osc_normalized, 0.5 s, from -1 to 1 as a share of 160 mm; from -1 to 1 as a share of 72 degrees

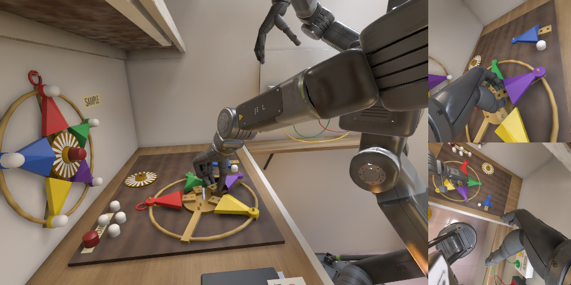R 269 155 1271, -33 -24 -91, 78 48 -40, 96, tips 15 -12 123, 21 106 124, 4 106 125, -13 107 122, -28 104 102. L 273 464 910, 0 0 -100, -100 5 0, 21, tips 15 -29 124, 24 -64 125, 7 -64 125, -10 -43 56, -22 -42 51. Base. Camera -117 823 1211, 69 -65 -31, -69 -72 -4

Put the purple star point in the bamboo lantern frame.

[0.000, 0.000, 0.000, 0.000, 0.000, 0.000, -1.00, 0.000, 0.000, 0.000, 0.000, 0.000, 0.000, 0.000, 0.000, 0.000, 0.000, 0.000, 0.000, 0.000, 0.000, 0.000, 0.015, 0.000, -0.011, 0.000, 0.000, 0.000, 0.88, 0.000, 0.000, 0.000, 0.000, 0.000, 0.000, 0.000, 0.000, 0.000, 0.000, 0.000, 0.000, 0.000, 0.000, 0.000, 0.000, 0.000, 0.000]
